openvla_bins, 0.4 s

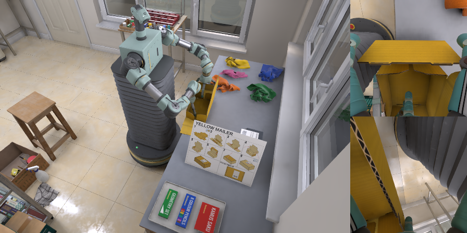R 86 -87 1764, -19 49 85, -54 -78 33, 142, tips 0 -109 127, 96 55 129, -96 55 128. L 239 -226 1800, 6 59 81, 98 -19 6, 142, tips 0 92 141, 80 -46 140, -80 -46 140. Base. Camera 2036, -3 -67 -75

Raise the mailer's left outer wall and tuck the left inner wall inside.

128 128 128 128 128 128 255 128 128 128 128 128 128 128 128 128 134 127 156 171 129 108 255 128 128 128 128 128 128 129 128 128 128 128 128
